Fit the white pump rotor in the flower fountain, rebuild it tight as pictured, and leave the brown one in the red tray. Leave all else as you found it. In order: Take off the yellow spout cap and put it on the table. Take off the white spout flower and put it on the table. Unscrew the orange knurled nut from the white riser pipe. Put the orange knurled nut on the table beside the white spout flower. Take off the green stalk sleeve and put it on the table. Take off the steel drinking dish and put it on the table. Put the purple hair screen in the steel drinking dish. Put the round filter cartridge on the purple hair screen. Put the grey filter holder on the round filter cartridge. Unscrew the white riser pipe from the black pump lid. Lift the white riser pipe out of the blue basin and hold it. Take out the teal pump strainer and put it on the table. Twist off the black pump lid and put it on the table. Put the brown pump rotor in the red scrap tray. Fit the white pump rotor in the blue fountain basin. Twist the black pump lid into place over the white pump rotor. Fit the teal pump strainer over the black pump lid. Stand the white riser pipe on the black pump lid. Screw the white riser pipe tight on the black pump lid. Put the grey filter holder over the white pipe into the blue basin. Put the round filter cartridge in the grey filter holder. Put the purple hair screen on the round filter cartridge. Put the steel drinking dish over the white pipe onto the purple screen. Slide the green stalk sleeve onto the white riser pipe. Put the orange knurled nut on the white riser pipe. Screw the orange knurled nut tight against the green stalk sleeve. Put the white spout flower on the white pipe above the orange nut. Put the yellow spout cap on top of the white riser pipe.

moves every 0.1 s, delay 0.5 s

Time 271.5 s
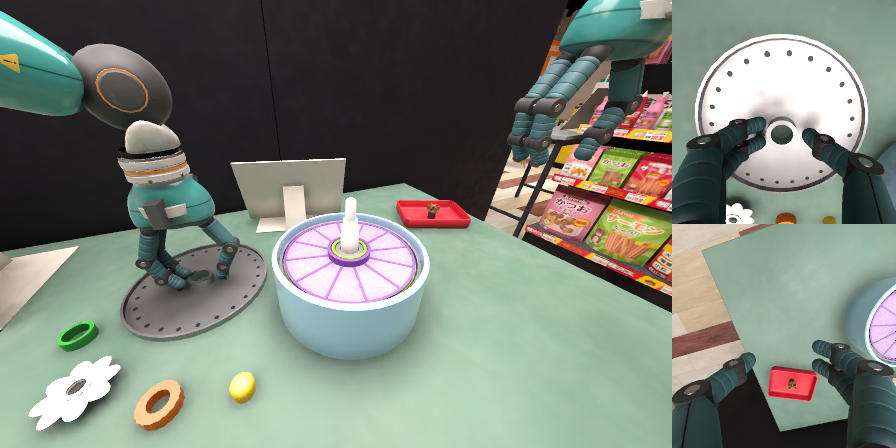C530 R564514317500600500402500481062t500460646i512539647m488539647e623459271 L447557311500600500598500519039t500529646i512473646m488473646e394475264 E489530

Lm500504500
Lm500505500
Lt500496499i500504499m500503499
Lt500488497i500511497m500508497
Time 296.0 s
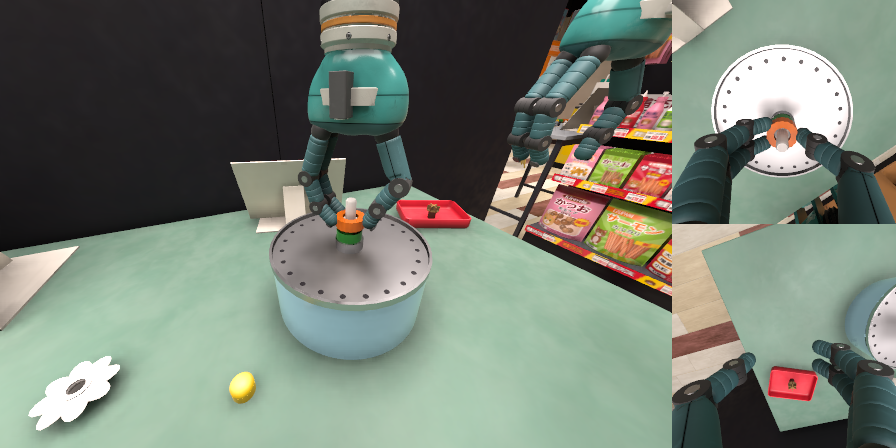C530 R564514317500600500402500481062t500460646i512539647m488539647e623458271 L502528305500600500587500450024t500521645i512479646m488479646e431464281 E489530

L499501499500556500500
L499499499500556500500
L499498499500553500500
L499498499500533500500
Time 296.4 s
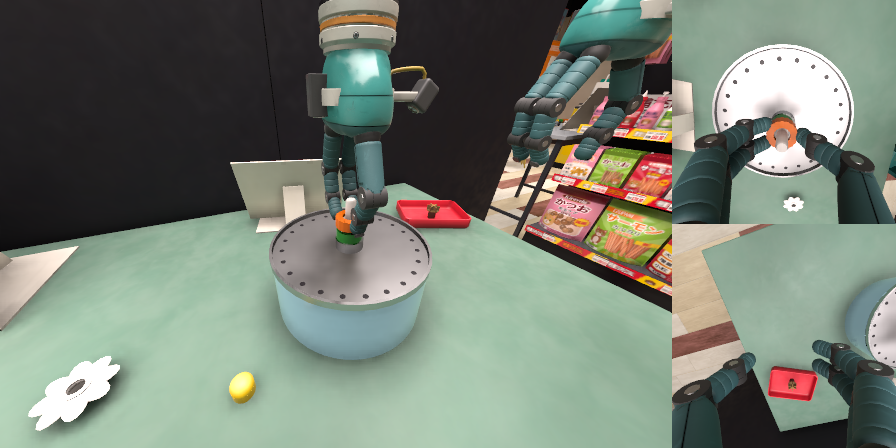C530 R564514317500600500402500481062t500460646i512539647m488539647e623458271 L502528305500600500519500402024t500521645i512479646m488479646e431464280 E489530

L500498499500511500500
hold
hold
L500500500500500500500
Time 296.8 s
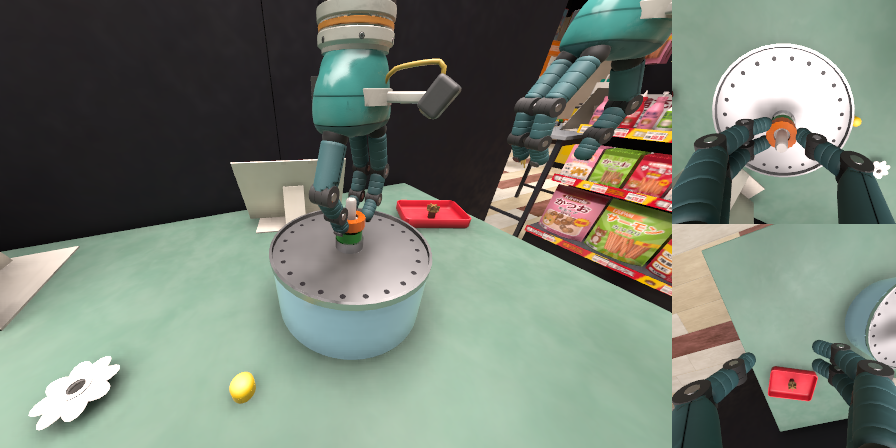C530 R564514317500600500402500481062t500460646i512539647m488539647e623458271 L502528305500600500438500422024t500520645i512479646m488479646e431464280 E489530

hold
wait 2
L500500500500500500500
hold
hold
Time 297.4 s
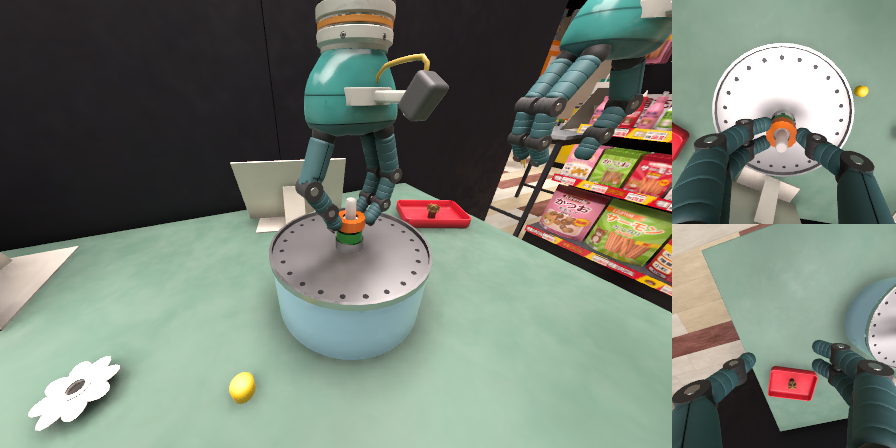C530 R564513317500600500402500481062t500460646i512539647m488539647e623458271 L501528305500600500417500444024t500520645i512479646m488479647e431464280 E489530

hold
Lt500489496i500509497m500510497
Lt500497499i500503499m500503499
Lt500501500i500499500m500499500
Lt500502500i500498500m500498500
Lt500503500i500497500m500497500
Lt500505500i500496500m500496500
Lt500506500i500494500m500494500
Li500497500m500497500
Lt500502500
hold
L500500500500494500500
L500501500500473500500
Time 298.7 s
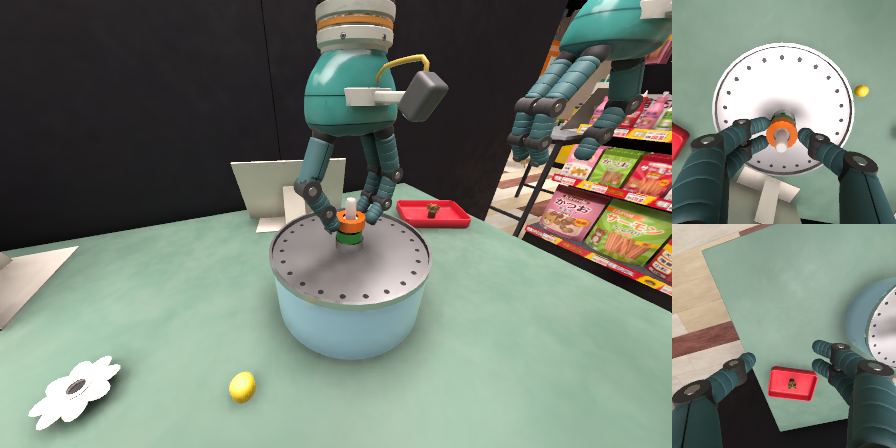C530 R564514317500600500402500481062t500460646i512539647m488539647e623458271 L501528305500600500417500444032t500525646i512476646m488475647e431464280 E489530

L501502500499453500500
L501502499499445500500
L501500499500444500500
L501500500500444500500
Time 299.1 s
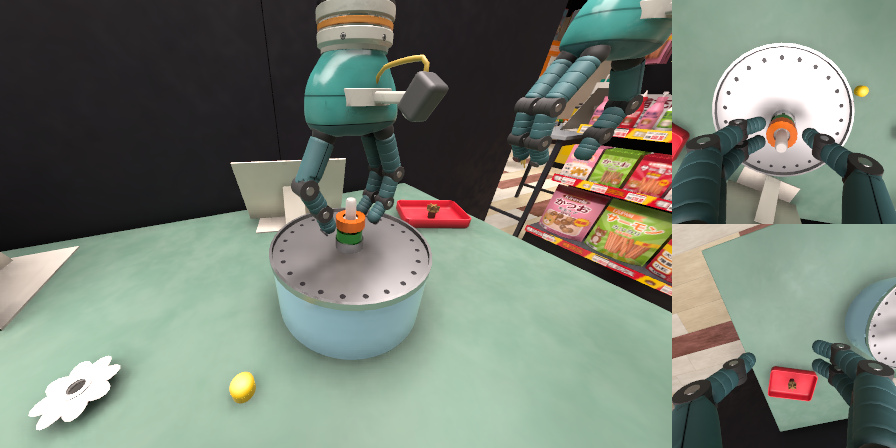C530 R564514317500600500402500481062t500460646i512539647m488539647e623458271 L501528305500600500417500444040t500529646i512472646m488472647e431464280 E489530

L501500501500444500500
L500500500500444500500
L500500500500444500500
L500500501500444500500
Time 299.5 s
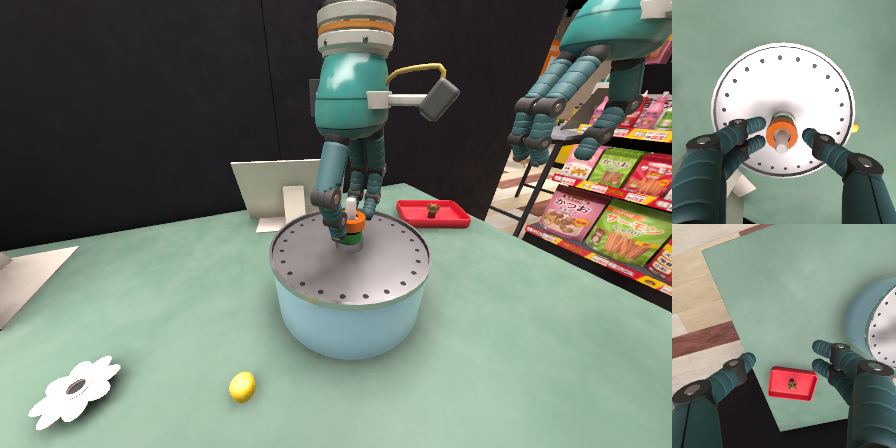C530 R564514317500600500402500481062t500460646i512539647m488539647e623458271 L502529305500600499464499407040t500529646i512472646m488472647e431465280 E489530

L501500501500444500500
L501500500500444500500
L500500500500444500500
L500500501500444500500
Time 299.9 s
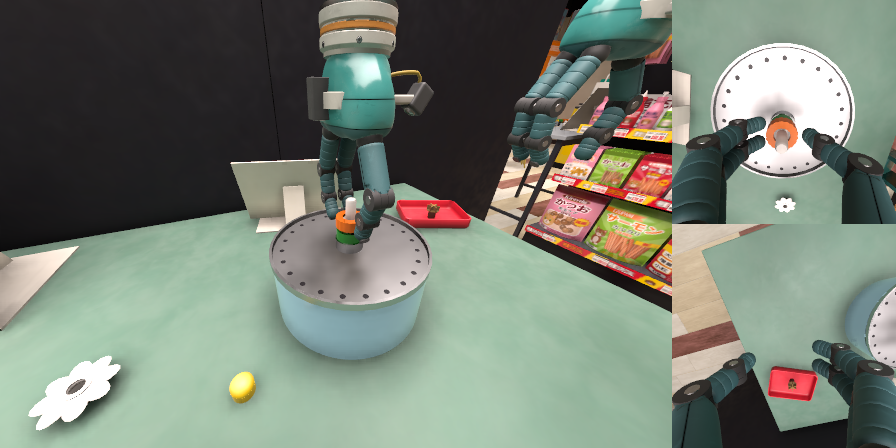C530 R564514317500600500402500481062t500460646i512539647m488539647e623458271 L502529305500600500547500411040t500529646i512472646m488472647e431465280 E489530

L500500501499444500500
L500500500499444500500e500497500
L499500500500444500500
L499500500500444500500
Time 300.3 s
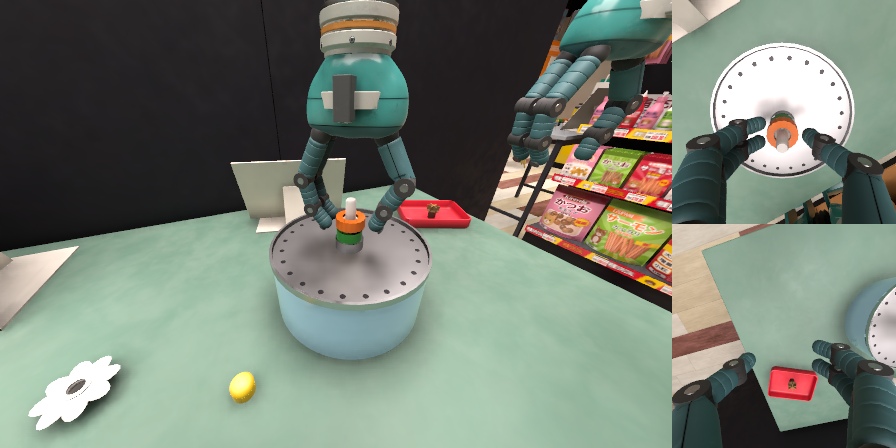C530 R564514317500600500402500481062t500460646i512539647m488539647e623458271 L502529305500600500597500477040t500529646i512472646m488472647e431465281 E489530

L499500500500443500500
L500500500500443500500
L500500500500444500500
L500500500499444500500
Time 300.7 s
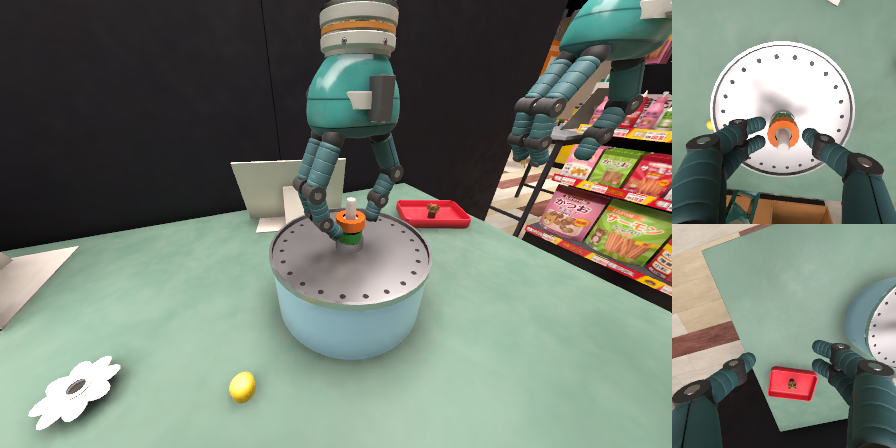C530 R564514317500600500402500481062t500460646i512539647m488539647e623458271 L502529305500600499581500559040t500529646i512472646m488472647e431465281 E489530

L499500500499444500500
L499500500500444500500
L500500500500449500500t500495500i500505500m500505500
L500500500500469500500
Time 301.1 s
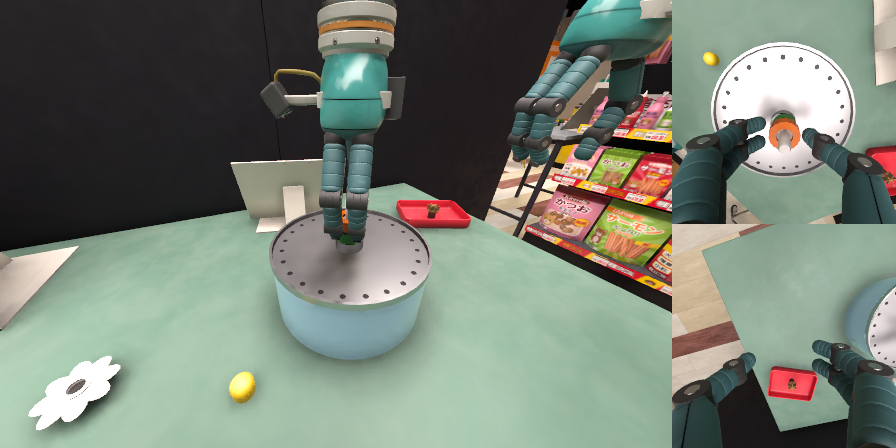C530 R564514317500600500402500481062t500460646i512539647m488539647e623458271 L502529305500600500507500600040t500529646i512472646m488472647e431464281 E489530

Lt500495500m500505500
L500500500500499500500t500495500i500505500m500505500
Lt500495500m500505500
Lt500500499i500504500m500502500
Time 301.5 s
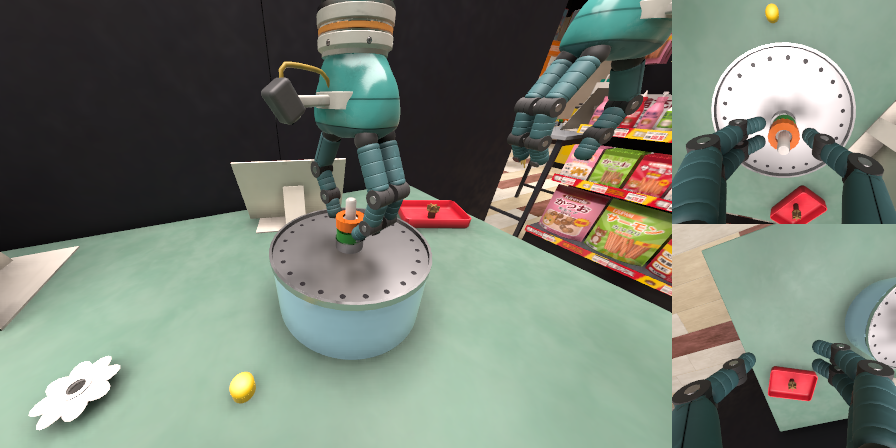C530 R564514317500600500402500481062t500460646i512539647m488539647e623458271 L502529305500600500430500571040t500529646i512472646m488472647e431465280 E489530

Lt500497499i500501500m500502499
Lt500490497i500505499m500507498
Lt500483494i500509496m500511496
Lt500481493i500513496m500514496
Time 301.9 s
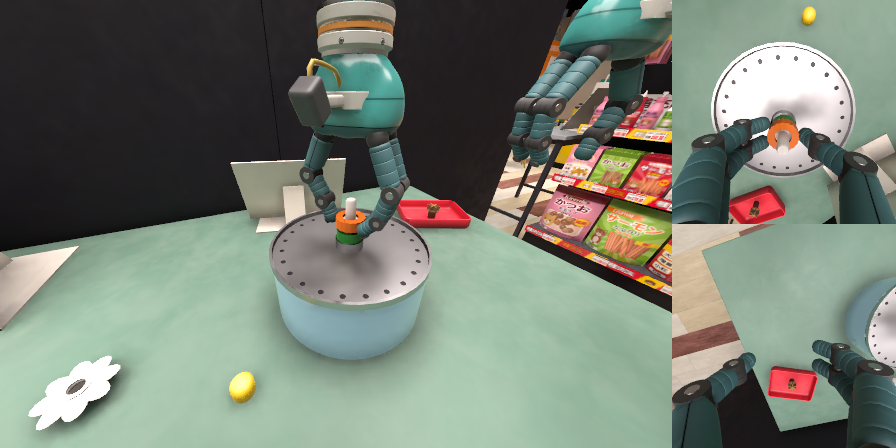C530 R564514317500600500402500481062t500460646i512539647m488539647e623458271 L502529305500600500413500549029t500523646i512478646m488477647e431465280 E489530

L500500500500505500500i500512496m500514495
L500499500500526500500
L501499500500547500500
L501500500500555500500
L501500500500556500500
L501500499500556500500
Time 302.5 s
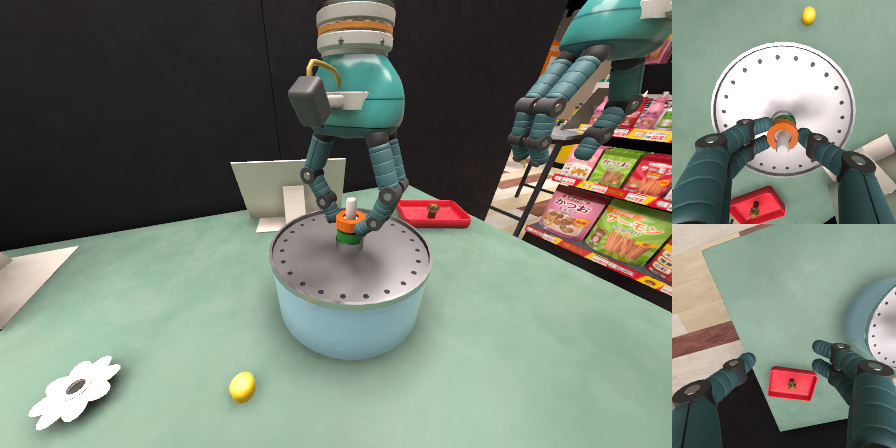C530 R564514317500600500402500481062t500460646i512539647m488539647e623458271 L502529305500600500414500550025t500522645i512480646m488479647e431465280 E489530

L501499499501557500500
L501499499501557500500
L501500499500556500500
L501500498500556500500
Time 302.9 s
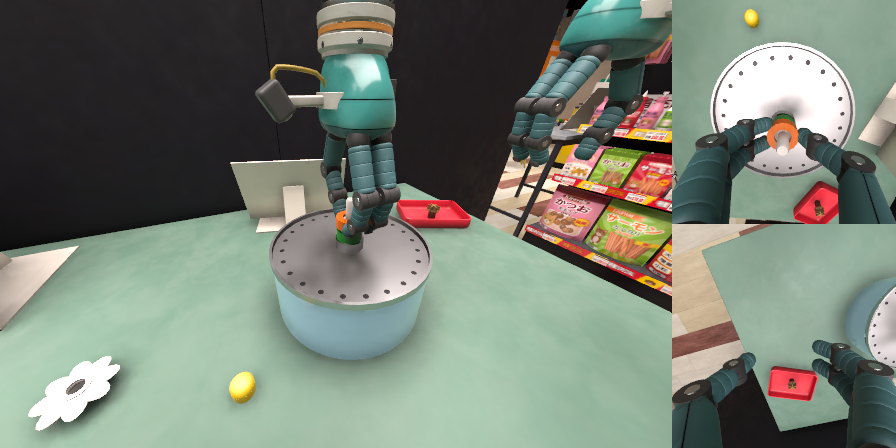C530 R564514317500600500402500481062t500460646i512539647m488539647e623458271 L502529305500600500465500594025t500522645i512480646m488479646e431465280 E489530

L501500498500557500500
L501500498500557500500
L500499498500556500500
L500499498500556500500
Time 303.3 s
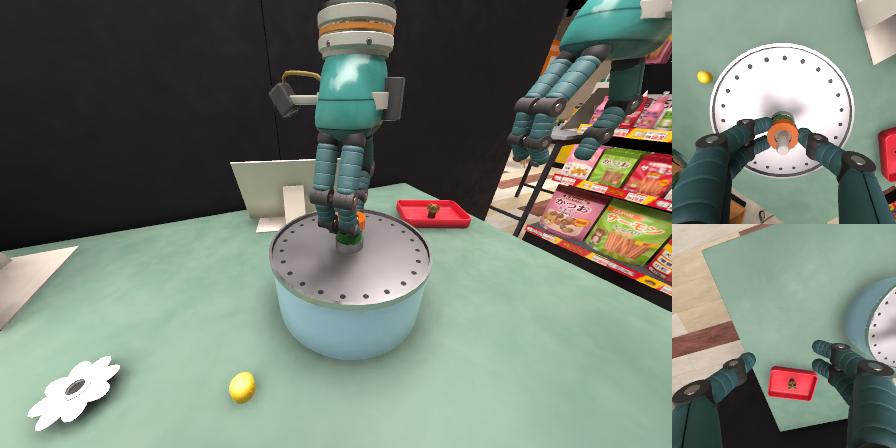C530 R564514317500600500402500481062t500460646i512539647m488539647e623458271 L502529305500600500548500588025t500522645i512480646m488479646e431465280 E489530

L500500498500556500500
L500500498500556500500
L499500498500557500500
L499500498500556500500
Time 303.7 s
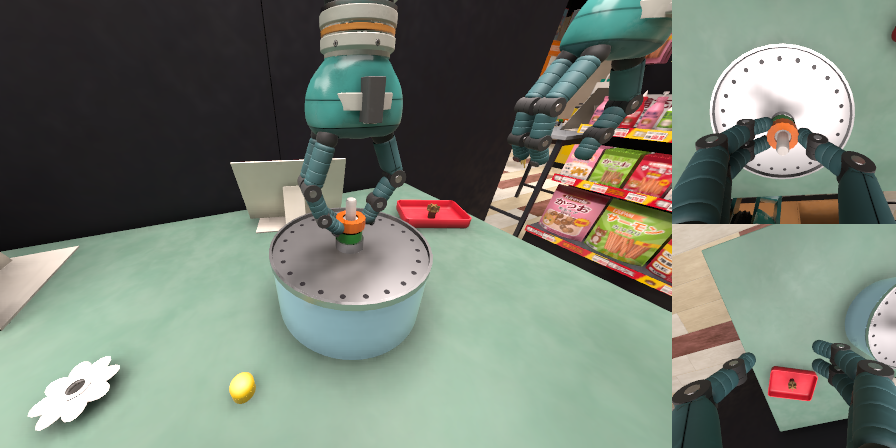C530 R564514317500600500402500481062t500460646i512539647m488539647e623458271 L502529305500600500598500520025t500522645i512480646m488479646e431465280 E489530

L499500498500556500500
L499500498500557500500
L499500499500556500500
L498500499500556500500
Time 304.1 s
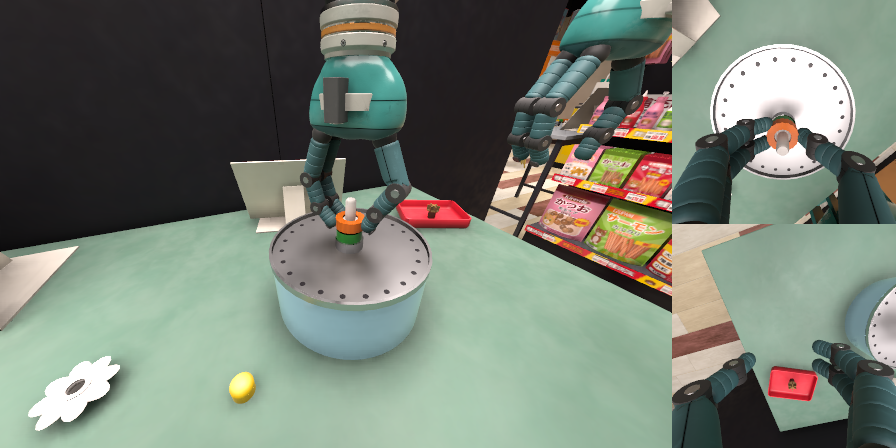C530 R564514317500600500402500481062t500460646i512539647m488539647e623458271 L502529305500600500579500439025t500521645i512480646m488479646e431465280 E489530

L498499500500556500500
L499499500500556500500
L499500500500551500500
L499500500500530500500
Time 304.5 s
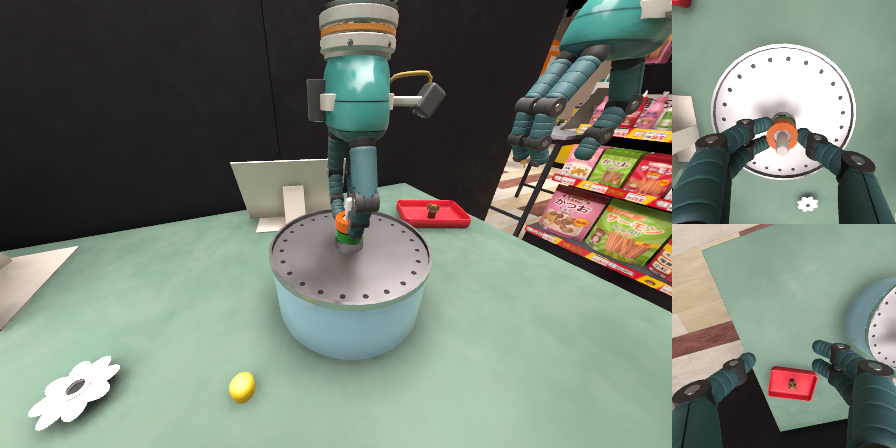C530 R564514317500600500402500481062t500460646i512539647m488539647e623458271 L502529305500600500505500400025t500521645i512480646m488479646e431465280 E489530

L500499500500510500500
hold
hold
Li500513496
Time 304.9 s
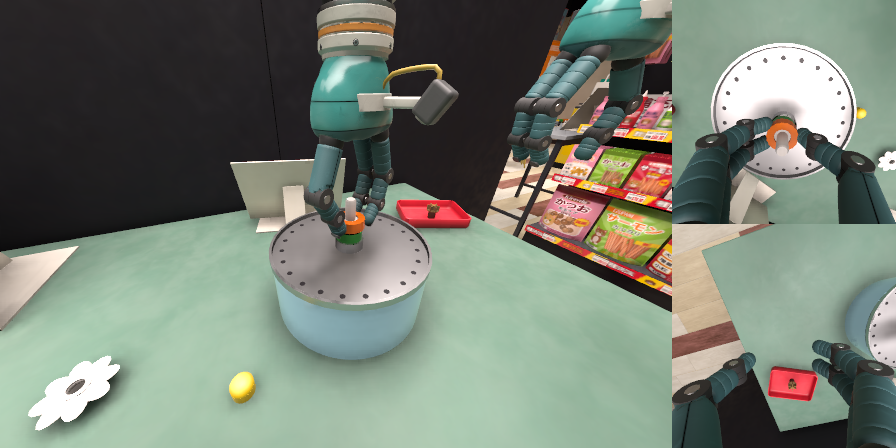C530 R564514317500600500402500481062t500460646i512539647m488539647e623458271 L502529305500600500429500430025t500521645i512480646m488479646e431465280 E489530

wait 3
Lt500488496i500509497m500510497
Lt500496499i500503499m500503499
Lt500501500i500499500m500499500
Lt500502500i500498500m500498500
Lt500503500i500497500m500497500
Lt500504500i500495500m500496500
Lt500505500i500495500m500495500
Lm500497500
hold
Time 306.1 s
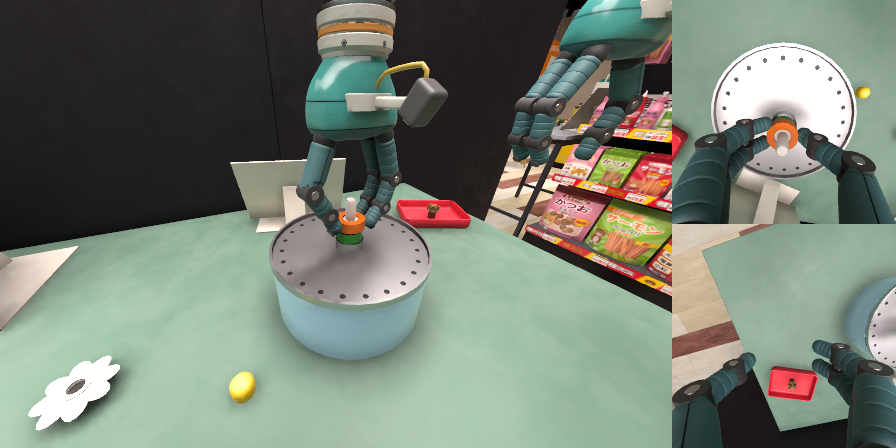C530 R564514317500600500402500481062t500460646i512539647m488539647e623458271 L502529305500600500418500443028t500523646i512478646m488477647e431465280 E489530

hold
L500500500500495500500
L500500500500474500500
L500500499500453500500
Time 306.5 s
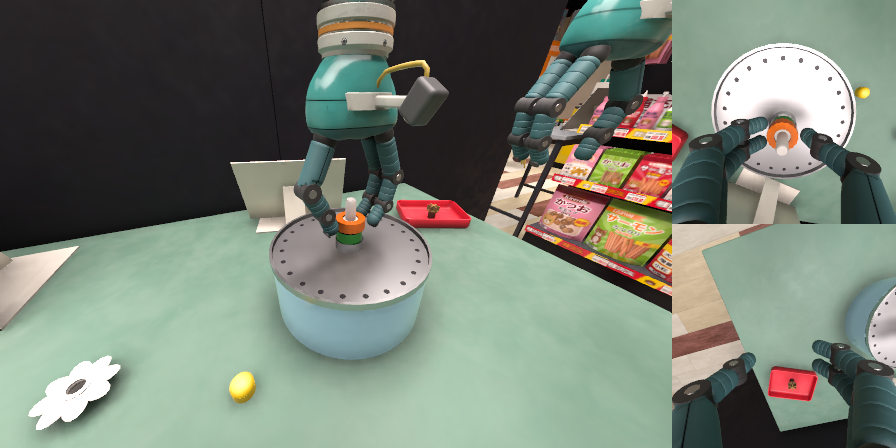C530 R564514317500600500402500481062t500460646i512539647m488539647e623458271 L502529305500600499418500443037t500528646i512474647m488473647e431465280 E489530

L500500499500445500500
L500499500500444500500
L501500500500444500500
L501500500499444500500
L501500500499444500500
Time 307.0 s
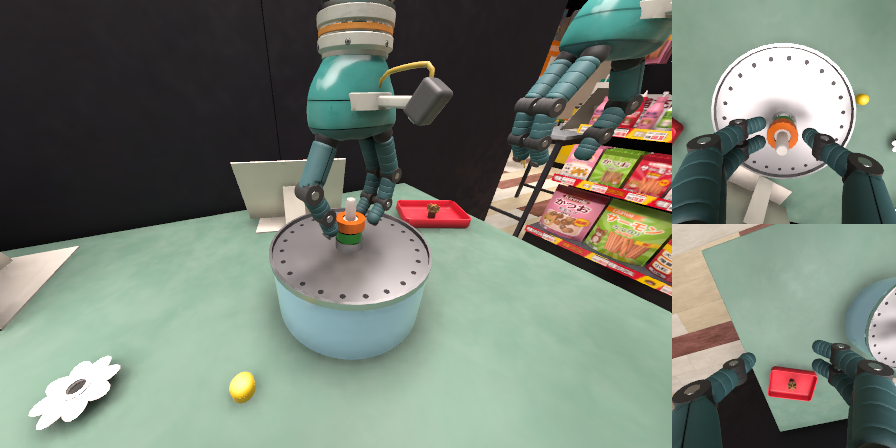C530 R564514317500600500402500481062t500460646i512539647m488539647e623458271 L502529305500600500429500430039t500529646i512473647m488472647e431465280 E489530

L500500501500444500500
L500500501500444500500
L500500500500444500500e500496500
L501500500500443500500
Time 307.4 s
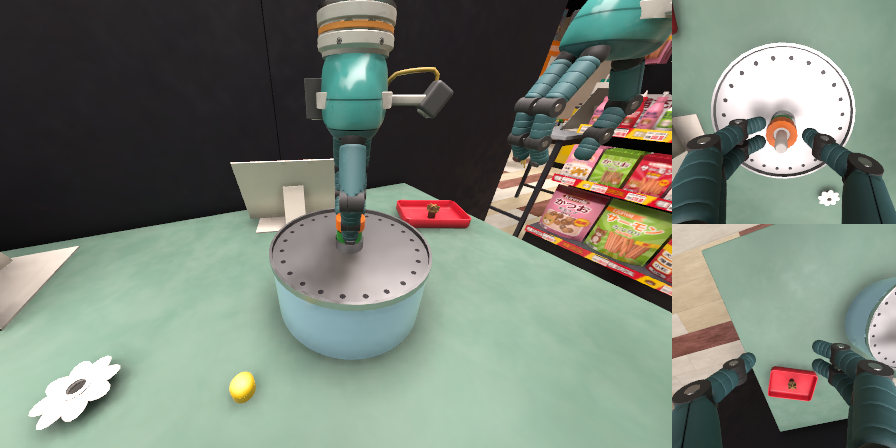C530 R564514317500600500402500481062t500460646i512539647m488539647e623458271 L502529305500600500505500400040t500529646i512473647m488472647e431465280 E489530

L500500501500444500500
L500500500499444500500
L500500500499444500500
L500500501500444500500
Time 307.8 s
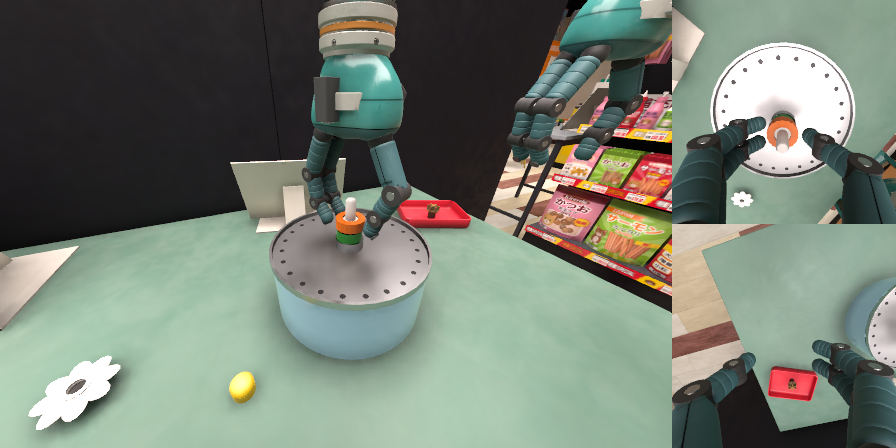C530 R564514317500600500402500481062t500460646i512539647m488539647e623458271 L502529305500600500579500439040t500529646i512472647m488472647e431465280 E489530

L500500501500444500500
L499500500500444500500
L499500500500443500500
L499500500499443500500
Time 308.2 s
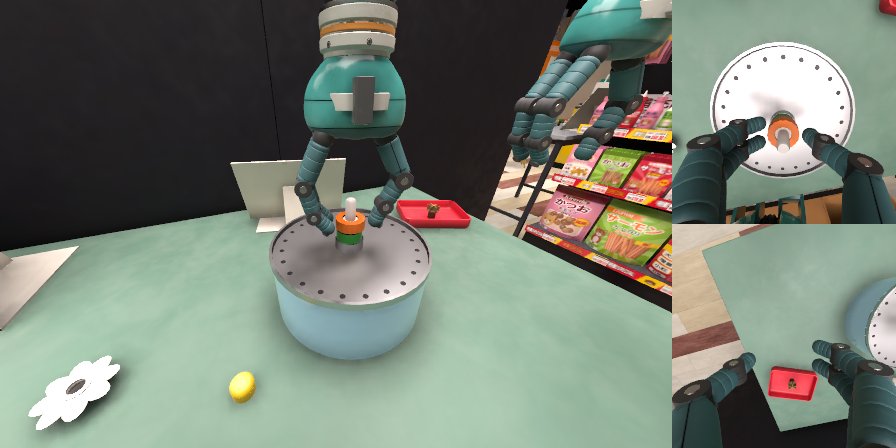C530 R564514317500600500402500481062t500460646i512539647m488539647e623458271 L502529305500600500598500520040t500529646i512472647m488472647e431465281 E489530

L500500500499444500500
L500500500500444500500
L500500500500444500500
L499500500500444500500
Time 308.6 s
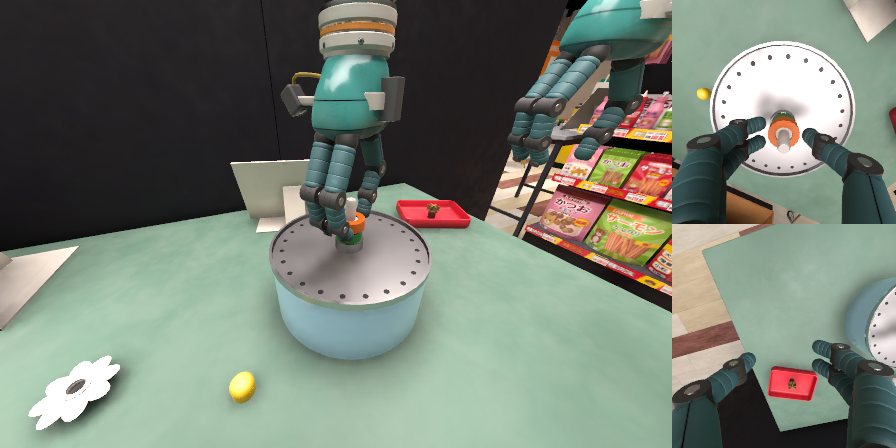C530 R564514317500600500402500481062t500460646i512539647m488539647e623458271 L502529305500600500549500587040t500529646i512472647m488472647e431465281 E489530

L499500500499449500500t500494500i500505500m500505500
L500500500499470500500
L500500500500490500500i500505500m500505500
Lt500494500i500505500m500505500
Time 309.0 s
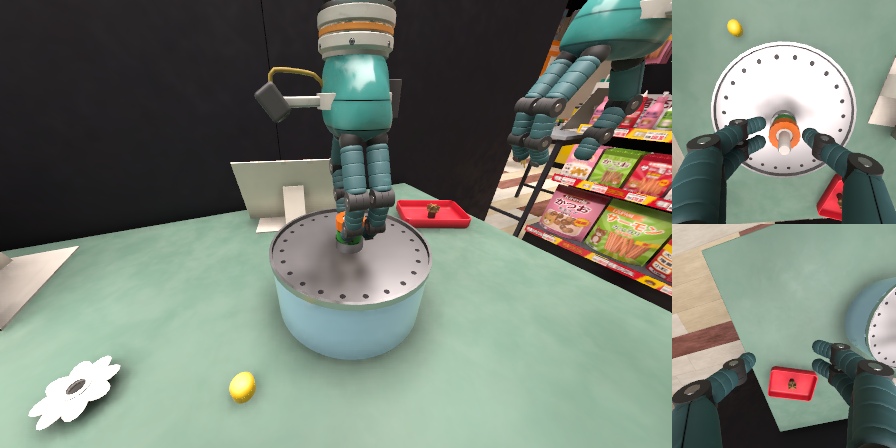C530 R564514317500600500402500481062t500460646i512539647m488539647e623458271 L502529305500600500465500594040t500529646i512472647m488472647e431465280 E489530

Lt500499500i500505500m500505500
Li500505500m500501500
Lt500494498i500503499m500504499
Lt500486495i500506497m500508497
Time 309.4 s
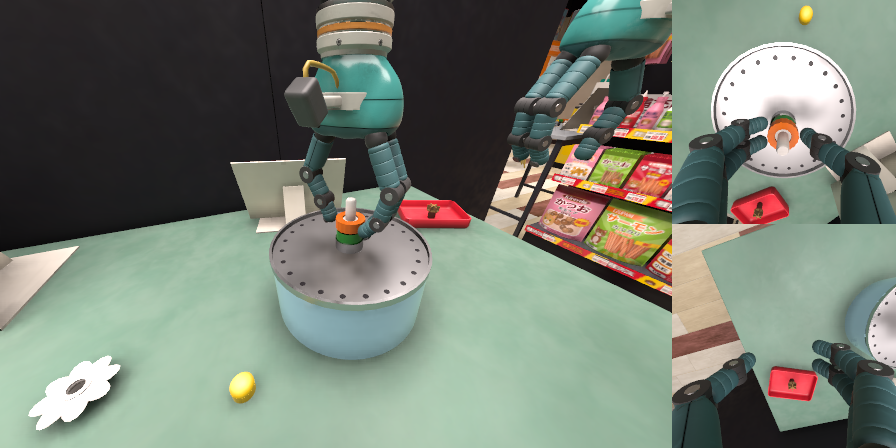C530 R564514317500600500402500481062t500460646i512539647m488539647e623458271 L502529305500600499414500550033t500525646i512476647m488475647e431465280 E489530

L500500500t500480493i500511496m500513496
Lt500481493i500512496m500513496
L501499500500506500500i500512496m500514495
L501500500500527500500
L501500500500547500500
L501500500500554500500
L501499500500556500500
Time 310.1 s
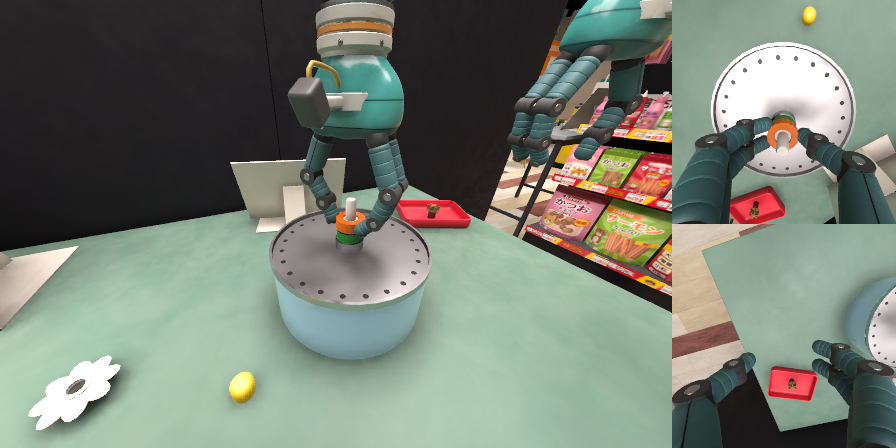C530 R564514317500600500402500481062t500460646i512539647m488539647e623458271 L501529305500600500413500549026t500522645i512480646m488478647e431465280 E489530

L502499499501557500500
L502500499501557500500
L502500499500556500500
L502499498500556500500
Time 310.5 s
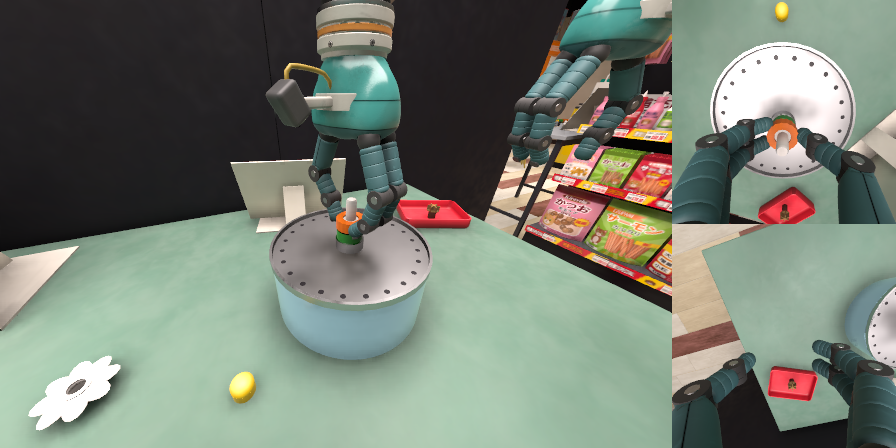C530 R564514317500600500402500481062t500460646i512539647m488539647e623458271 L502529305500600500437500578025t500521645i512480646m488479646e431465280 E489530

L501499498500557500500
L501500498500557500500
L501500497500556500500
L501499497500556500500
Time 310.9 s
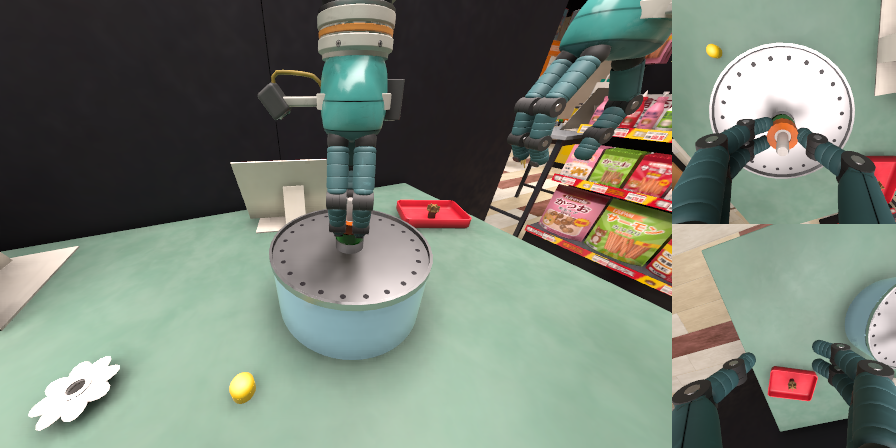C530 R564514317500600500402500481062t500460646i512539647m488539647e623458271 L502529305500600500518500598025t500521645i512480646m488479646e431465280 E489530

L500500497500557500500
L500500497500557500500
L499500497500556500500
L499500498500556500500
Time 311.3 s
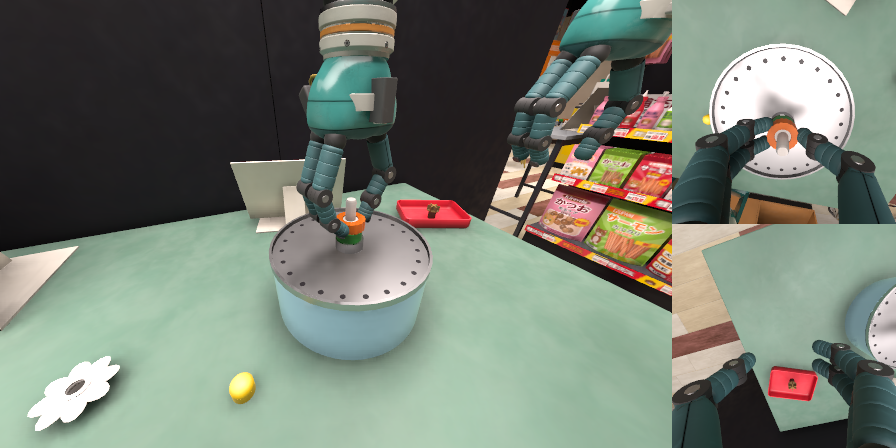C530 R564514317500600500402500481062t500460646i512539647m488539647e623458271 L502529305500600500587500550025t500521645i512480646m488479646e431465280 E489530

L499500498500556500500
L499500498500557500500
L498500498500556500500
L498500499500556500500
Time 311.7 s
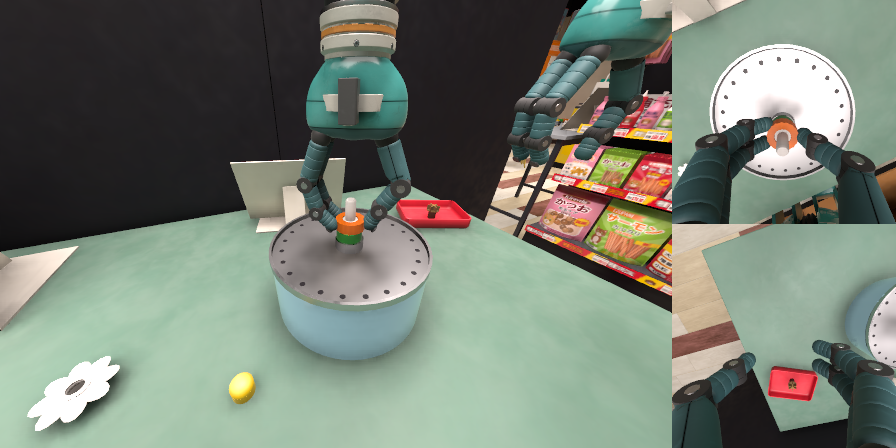C530 R564514317500600500402500481062t500460646i512539647m488539647e623458271 L502529305500600500594500467025t500521645i512480646m488479646e431465280 E489530

L498500499500557501500
L498499499500557501500
L499499500500556500500
L499500500500550500500
